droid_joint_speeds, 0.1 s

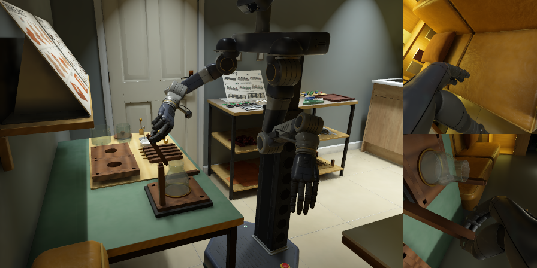R joints 26 59 -83 99 33 -50 -31, 542 48 192, 75 -3 -66, 1 100 -4, 13, tips 15 33 124, 24 61 125, 7 61 126, -10 42 56, -22 41 51. L joints 84 -6 -8 123 17 -84 -27, 223 481 86, 0 0 -100, -70 -72 0, 96, tips 15 12 123, 21 -106 124, 4 -106 125, -13 -107 122, -28 -104 102. Torso joints 615. Base. Camera 810 1046 547, -41 -86 -32, -90 43 0

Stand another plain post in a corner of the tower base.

[0.07, -0.42, -0.12, 0.16, -1.16, 0.20, 0.19, 1.00, 0.000, 0.000, 0.000, 0.000, 0.000, 0.000, 0.000, 0.000, 0.000, 0.000, 0.000, 0.000, 0.000, 0.000, 0.000, 0.00, 0.00, 0.00, 0.00, 0.00, 0.00, 0.00, 0.00, 0.000, 0.000, 0.000, 0.000, 0.000, 0.000, 0.000, 0.000, 0.000, 0.000, 0.000, 0.000, 0.000, 0.000, 0.000, 0.000, 0.000, 0.000, 0.00]
